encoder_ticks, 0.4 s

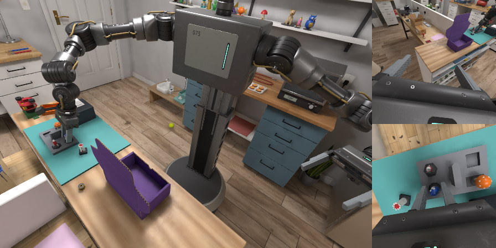R joints 79 48 -98 87 -61 -19 -46, 597 -394 924, 29 -5 -96, -15 -99 0, 35. L joints -33 60 59 115 -65 24 -130, 404 494 1154, 68 -60 -42, -71 -68 -17, 110. Torso joints 843. Base. Camera 816 311 1510, -68 -37 -63, -54 83 9
2946,2593,929,3035,1356,1833,1528,35,1669,2732,2717,3356,1310,2324,566,110,843,0,0,2048

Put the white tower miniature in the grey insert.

2994,2615,925,3151,1318,1775,1629,56,1669,2732,2715,3355,1311,2324,563,110,844,0,0,2048
